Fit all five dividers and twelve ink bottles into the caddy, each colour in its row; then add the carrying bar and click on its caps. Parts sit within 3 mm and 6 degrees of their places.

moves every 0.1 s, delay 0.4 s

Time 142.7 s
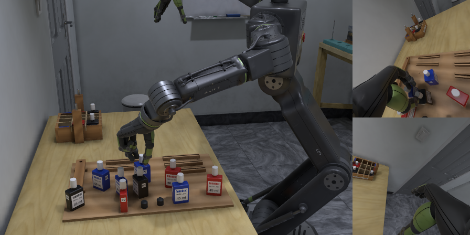C522 R495556646501600500407501536096t515488623i521606624m504606625r487607622l472604602e546520709 L476624484501600501577499436024t515473624i524434625m507434625r490460566l478461560e558555494

L501507501
L501513501499500500500
L501515501
L501513501
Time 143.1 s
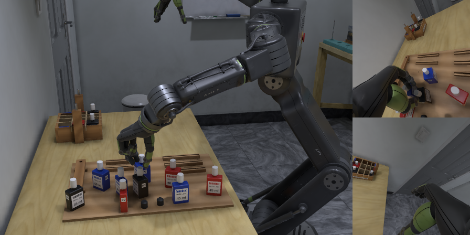C522 R495556646501600500407501536096t515488623i521606624m504606625r487607622l472604602e546520709 L476625485502600500577499436024t515473624i524434625m507434625r490460566l478461560e558555494

L501506500
L501500500500500500500
hold
hold
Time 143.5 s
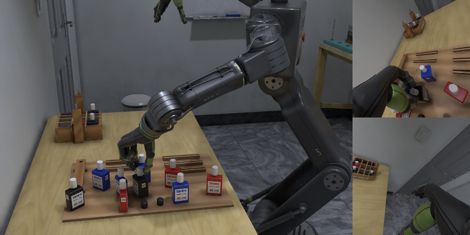C522 R495556646501600500407501536096t515488623i521606624m504606625r487607622l472604602e546520709 L476631485502600500577498436024t515473624i524434625m507434625r490460566l478461560e556556494

L501499502t500498500m500501500
Lt500494499i499503500m500503499r500500499l500500499
Lt500495500i500505500m500505500r500501500l501500500
Lt500496500m500505500r500501500
Lt500497500i500505500m500504500r500500501
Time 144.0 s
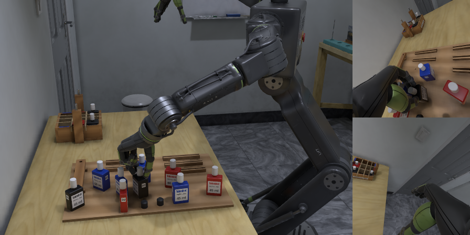C522 R495556646501600500407501536096t515488623i521606624m504606625r487607622l472604602e546520709 L476632484502600500577498436024t515473624i524434625m507434625r490460566l478461560e556556494

Lt500497500i500505500m500505500
Lt500496500i500505500m500505500
Lt500501500i500505500m499500500
L502499501t500499499i500501499m500501499
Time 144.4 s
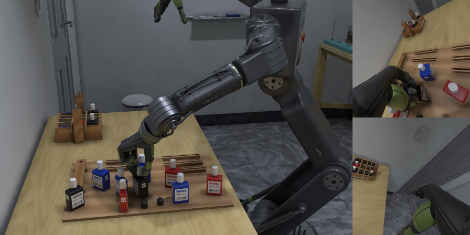C522 R495556646501600500407501536096t515488623i521606624m504606625r487607622l472604602e546520709 L476632485502600500577498436014t515468624i524438625m507439625r490460566l479461559e556556494

Lt500494498i499502499m500503498r500500498l500500499
Lt501488497i499503498m500506498r500500497l500500497
L501496501t501491498i499503499m500504499
L501482500r500500497
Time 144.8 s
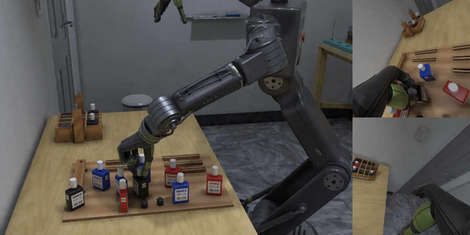C522 R495556646501600500407501536096t515488623i521606624m504606625r487607622l472604602e546520709 L476632485502600500577498436010t515467625i524442626m507441626r490460567l479461560e556556494

L501467501500499500500t501493498i499504499r500500497l501500497
L501454504500496500500
L498449509500492500500t501492498m499505498r500500497
L493457519500489500500t501491497i499505498m499506497r500500497l500500498
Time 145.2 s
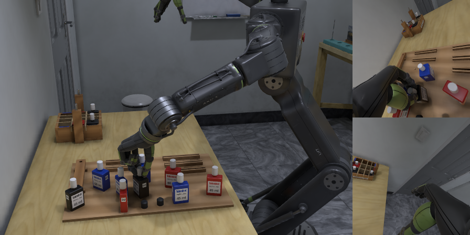C522 R495556646501600500407501536096t515488623i521606624m504606625r487607622l472604602e546520709 L476631485502600500577498436009t515465624i524442625m507441626r490460564l479461557e557556494

L488470529501488500500t501490497i499506498l500500498
L483483538501486501500r500499497l500499498
L480491544500485501500e497494501
L478495548500485501500i499505498l500499499e489497501
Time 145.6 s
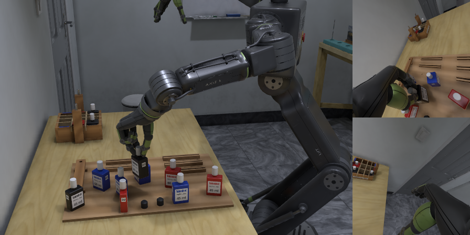C522 R495556646501600500407501536096t515488623i521606624m504606625r487607622l472604602e546520709 L475615486502600500581498441009t515465624i523442625m507441626r490460561l479461555e562552493

L478495550501486501500
L477494551501486501500t500490497r499499499l500499499
L478497550500486500500
L478496551500486501500
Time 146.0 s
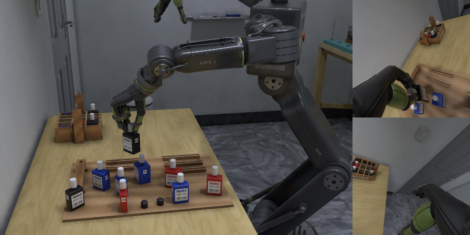C522 R495556646501600500407501536096t515488623i521606624m504606625r487607622l472604602e546521708 L468606501501600500591499458008t516465624i524442625m506442625r490460558l479460552e563548494

L478496550500487501500r500498499l500499500
L478496550500487501500
L478496550500486500500
L478496550500486501500
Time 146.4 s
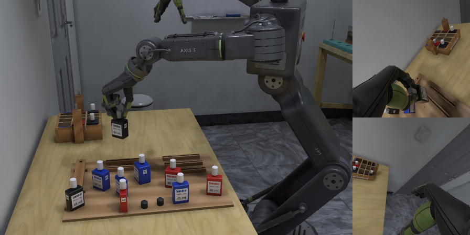C522 R495556646501600500407501536096t515488623i521606624m504606625r487607622l472604602e546520709 L456605526501600500598499481008t515465624i523442625m506442625r490459557l478459551e549550496

L478496550500486501500
L477495551500486501500
L478495551500486500500
L479496550499487500500e456509545
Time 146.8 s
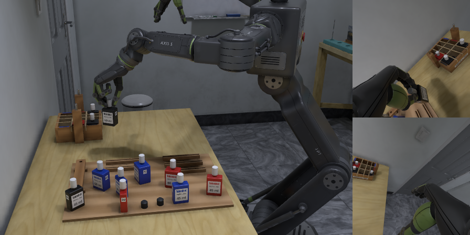C522 R495556646501600500407501536096t515488623i521606624m504606625r487607622l472604602e546520709 L447604545500600500600500498008t515465624i523442625m506442625r490457556l478458551e535555501

L479496550499487501500
L480497545499485501500
L483501539500485501500
L487515531500487501500
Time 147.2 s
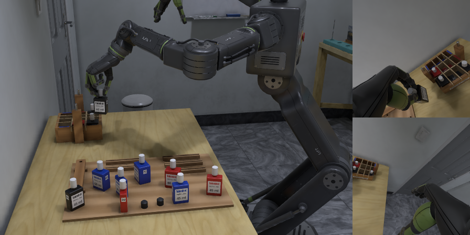C522 R495556646501600500407501536096t515488623i521606624m504606625r487607622l472604602e546520708 L437603567499600500598501519008t515465624i523442625m506442625r490457556l478458551e514564516

L490529524499489501500
L495532514499493500500
L500526504
L502513500
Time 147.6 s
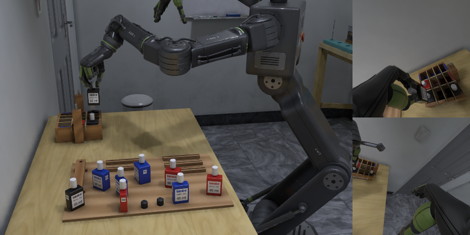C522 R495556646501600500407501536096t515488623i521606624m504606625r487607622l472604602e546520708 L427603587499600499592502540008t515465624i523442625m506442625r490457556l478458551e499566537

L502503500
hold
hold
hold
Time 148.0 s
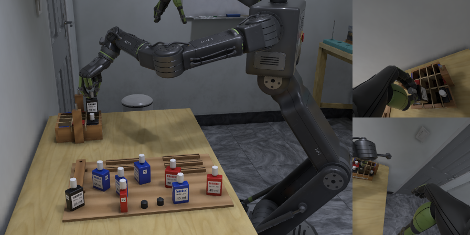C522 R495556646501600500407501536096t515488623i521606624m504606625r487607622l472604602e546520708 L424616593499600498587502550008t515465624i523442625m506442625r490457556l478458551e496572547

L500500501501504499500
L499501501501506499500
L500503500501504499500
L501504500
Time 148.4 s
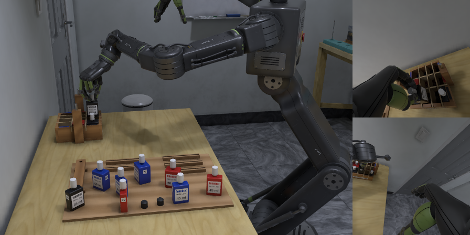C522 R495556646501600500407501536096t515488623i521606624m504606625r487607622l472604602e546520708 L424617593499600498587502550008t515465624i523442625m506442625r490457556l478458551e496572546

L501504500
L501504501
L501504501
L501504501
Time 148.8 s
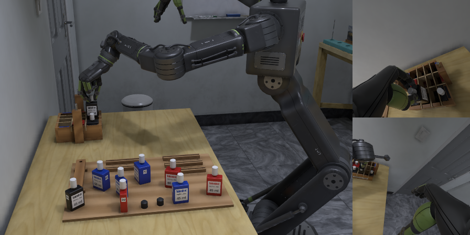C522 R495556646501600500407501536096t515488623i521606624m504606625r487607622l472604602e546520708 L424618593500600499589500545008t515465624i523442625m506442625r490457556l478458551e496572546

L502504500
L502504500
L501504500
L501504501t499490497
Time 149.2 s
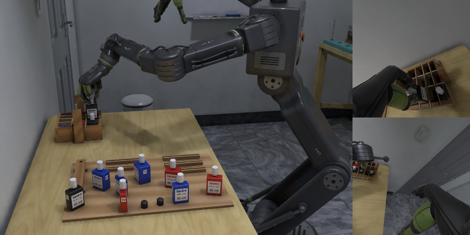C522 R495556646501600500407501536096t515488623i521606624m504606625r487607622l472604602e546520708 L423621593500600499590500545008t515465624i523442625m506442625r490457556l478458551e496574546

L502504501
L502503501
L501503501
L501504501
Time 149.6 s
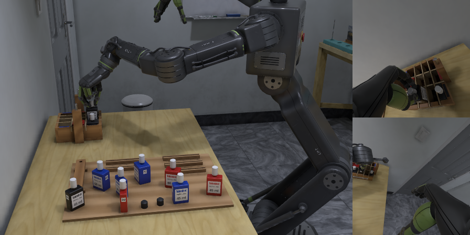C522 R495556646501600500407501536096t515488623i521606624m504606625r487607622l472604602e546520708 L423623593500600499590500544008t515465624i523442625m506442625r490457556l478458551e497575546

L501504500e499500502
L501504500e500500501
L501503500e500500501
L502504501
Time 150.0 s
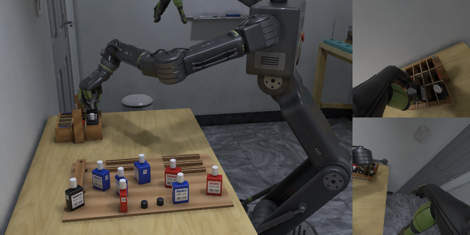C522 R495556646501600500407501536096t515488623i521606624m504606625r487607622l472604602e546520708 L424626593500600499590500545008t515465624i523443625m506442625r490457556l478458551e497576546

L502504501
L501504500
L501504500
L501504501
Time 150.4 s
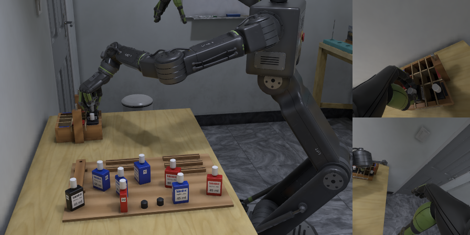C522 R495556646501600500407501536096t515488623i521606624m504606625r487607622l472604602e546520708 L423628593500600499590500544008t515465624i523443625m506442625r490457556l478458551e497576546

L502504501
L502502500
L501500500
hold
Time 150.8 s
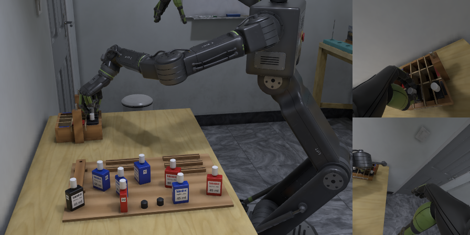C522 R495556646501600500407501536096t515488623i521606624m504606625r487607622l472604602e546520708 L423631593500600499590500544008t515465624i523443625m506442625r490457556l478458551e497577547

hold
Lt500492497i500503499m500504498
Lt500497499i500501500m500502499
Lt500501500i500499500m500499500
Lt500503500i500497500m500497500
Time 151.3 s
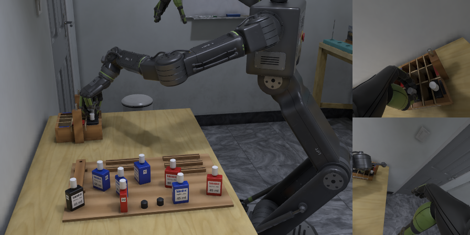C522 R495556646501600500407501536096t515488623i521606624m504606625r487607622l472604602e546520708 L423632593500600499590500544008t515466624i524443625m506442625r490457556l478458551e497578547

Lt500504500i500495500m500495500
hold
Lr500501502l500501501
Li500498500r500502504l501502503
L502496500m500499500r500501503l501502506
L502484500500501500500r500501506l500501504
L502470500500502500500t500503500i500497500m500497500
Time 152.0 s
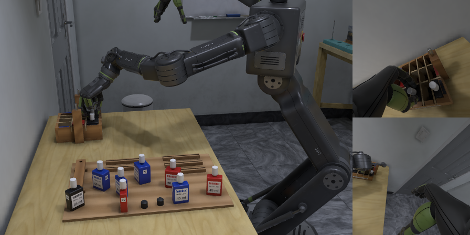C522 R495556646501600500407501536096t515488623i521606624m504606625r487607622l472604602e546520708 L423633593500600499590500545017t514470624i524438625m506437625r490457556l478458551e497578547

L507465492500507500500r500500504l500500502
L515468483500512500500r500500502
L522479473500515500500r500500502
L527492467500516500500l500500502
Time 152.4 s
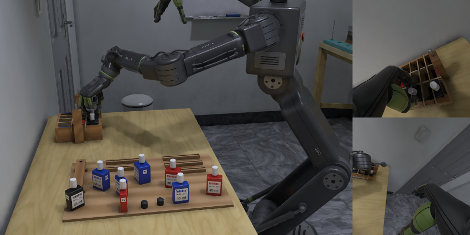C522 R495556646501600500407501536096t515488623i521606624m504606625r487607622l472604602e546520708 L424630593500600499590500544019t514470624i524436625m506436625r490459560l479460556e497577546

L530499462500516500500e533489450
L532500459500516500500r500501501e538484451
L533500459501516499500l501501501e543482454
L534500458501516499500
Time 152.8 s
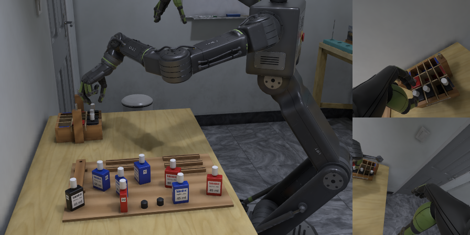C522 R495556646501600500407501536096t515488623i521606624m504606625r487607622l472604602e546520708 L429618586500600499596500529024t514473624i524434625m506434625r490459564l478460558e502572533

L533500458500516500500
L533500458500516500500
L533500458501516499500
L533500458501516499500
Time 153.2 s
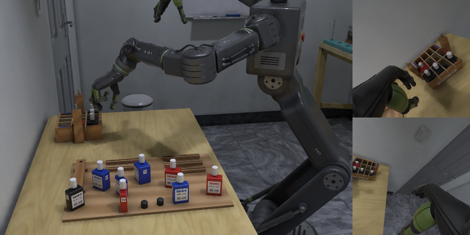C522 R495556646501600500407501536096t515488623i521606624m504606625r487607622l472604602e546520708 L444618566500600500600500502024t514473624i524434625m506434625r490460566l478461560e524563508

L533500458500516500500e543477488
L533500458500516500500
L533499458500516500500
L533500456500516499500
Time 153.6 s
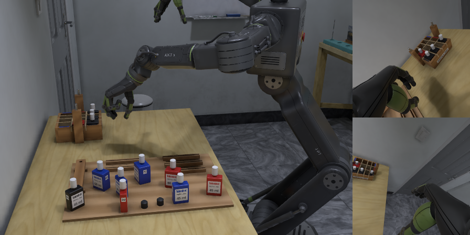C522 R495556646501600500407501536096t515488623i521606624m504606625r487607622l472604602e546520708 L459618547501600500597499478024t514473624i524434625m506434625r490460566l479461560e545550497

L533500457500516499500
L533500459500517500500
L533500459500517500500
L533500459500517499500
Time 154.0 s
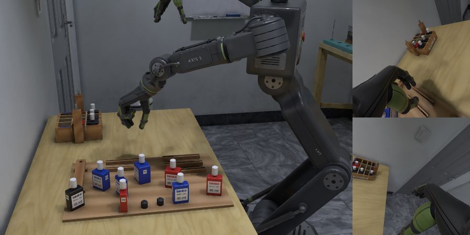C522 R495556646501600500407501536096t515488623i521606624m504606625r487607622l472604602e546520709 L471619531501600500591499458024t514473624i524434625m506434625r490460566l479461560e559544495

L532500461500517499500
L529501464500517499500
L520509475499513499500
L511516486499508500500
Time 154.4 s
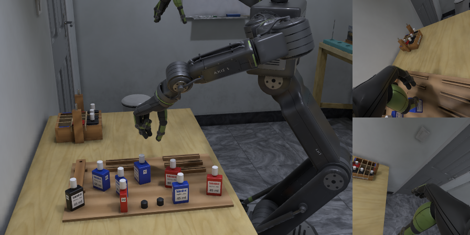C522 R495556646501600500407501536096t515488623i521606624m504606625r487607622l472604602e546520709 L485619512501600500578499437024t514473624i524434625m506434625r490460566l479461560e572545494

L505512495
L502504499
hold
hold
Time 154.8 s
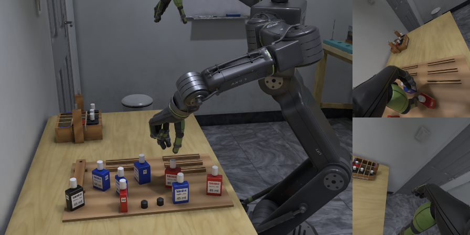C522 R495556646501600500407501536096t515488623i521606624m504606625r487607622l472604602e546520709 L497621497502600501562499421024t514473624i524434625m506434625r490460566l479461560e577550494

L500498501500501500500
hold
L500502500
L501509500500499499500
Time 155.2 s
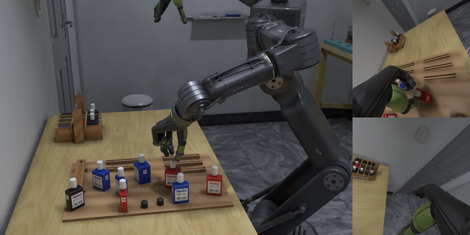C522 R495556646501600500407501536096t515488623i521606624m504606625r487607622l472604602e546520709 L498625495502600500559499420024t514473624i524434625m506434625r490460566l479461560e576551494

L501514500
L501515501
L501511501
hold
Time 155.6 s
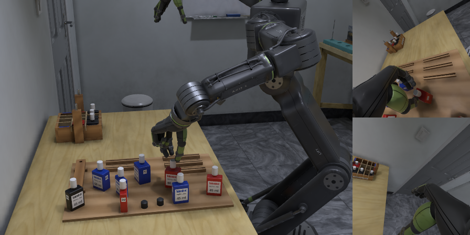C522 R495556646501600500407501536096t515488623i521606624m504606625r487607622l472604602e546520709 L498627495503600500559499419024t514473624i524434625m506434625r490460566l479461560e575552493

hold
L501499501
hold
L501499501t501499500
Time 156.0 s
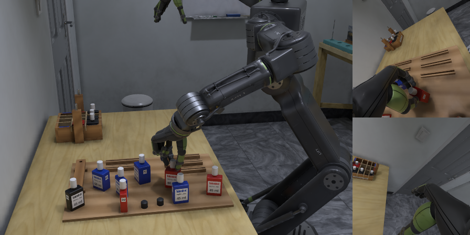C522 R495556646501600500407501536096t515488623i521606624m504606625r487607622l472604602e546520709 L498632495503600500559499419024t514473624i524434625m506434625r490460566l479461560e574553493

Lt501495499i500502499m500502499r500499498l500499498
L502499501t501496500i500504500m500504500r500499500l500499500
hold
Lt500498501m500503501r500500501l500500501
Li500504500m500504500
Lt500497500i500504500m500504500
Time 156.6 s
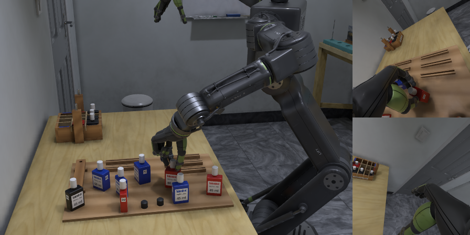C522 R495556646501600500407501536096t515488623i521606624m504606625r487607622l472604602e546520709 L498632495503600500559499419023t515472624i524434625m506434625r490460566l479461560e574553493

Lt500496500i500504500m500505500
Lt500496500i500504500m500505500
Lt500501500i500504500m501500500
Li500505500
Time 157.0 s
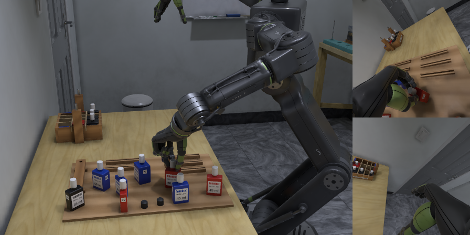C522 R495556646501600500407501536096t515488623i521606624m504606625r487607622l472604602e546520709 L499632495503600500559499420014t515468624i524439625m506439625r490459566l478460560e574553493

Lt500496499i500501500m500502499
Lt500490498i499501499m499505499r500500499l501500499
Lr500500497l501500497
L500492501t501491497i499502498m500505498
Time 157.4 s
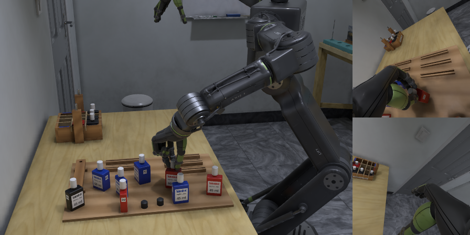C522 R495556646501600500407501536096t515488623i521606624m504606625r487607622l472604602e546520709 L498632495503600500559499420010t515467625i524442625m506441626r490459566l478460560e574553493

L500477501i499504499r500500497
L498463503t500492498i499504499m500506497r500500497l500500498
L494454509500498501500l500500498
L487456518500497501500t499491498r500500497l500500498
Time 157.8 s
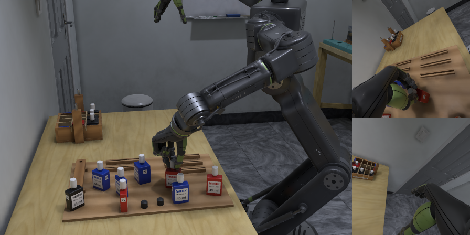C522 R495556646501600500407501536096t515488623i521606624m504606625r487607622l472604602e546520709 L499632495503600500559499419008t515465625i524443625m506441626r490459564l479460558e574553493

L476468529500496500500t499489496i499504498r500500497l500499498
L468481537501495500500t499488496i499505498m500506497l500499498
L465488540501495500500r500499497l500499498
L465490540500496500500m500507497l500499498
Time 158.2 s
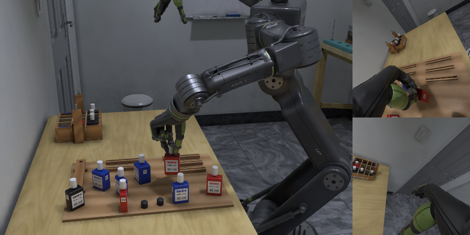C522 R495556646501600500407501536096t515488623i521606624m504606625r487607622l472604602e546520709 L497618496502600500560499420008t516466624i524443625m506442626r490460561l479460556e577549494

L465489541500496501500l500499498
L465489542501496501500t499489497r499499499
L466489541501496501500
L466490541500496501500
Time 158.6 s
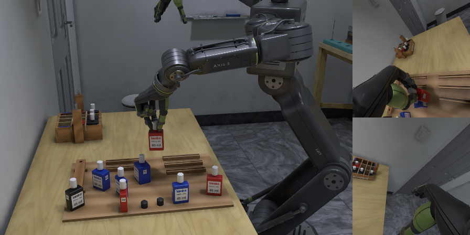C522 R495556646501600500407501536096t515488623i521606624m504606625r487607622l472604602e546520708 L482608513502600501566499425007t516465624i523443625m506442626r490459558l478459553e567547494

L466490541500496501500r500499499
L466490540500496501500
L466489540500496501500
L466489541500496501500
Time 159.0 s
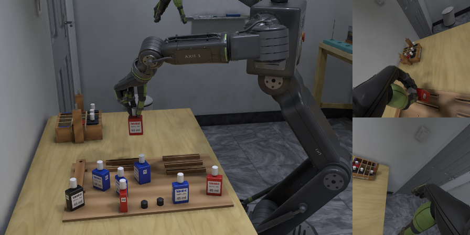C522 R495556646501600500407501536096t515488623i521606624m504606625r487607622l472604602e546520709 L466604531502600501570500429007t516465624i523443625m506442626r490458557l478458551e551549495

L466490540500496501500
L466490541501496501500
L466489541501496501500e459506529
L467489540500496501500e463503531
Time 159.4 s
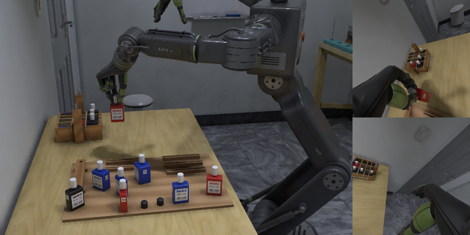C522 R495556646501600500407501536096t515488623i521606624m504606625r487607622l472604602e546520708 L450601548501600501575500433007t515465625i523443625m506442626r490458556l478458551e533556502

L467489540499496502500
L467492540500496501500
L466493540500495501500
L468504538500494501500
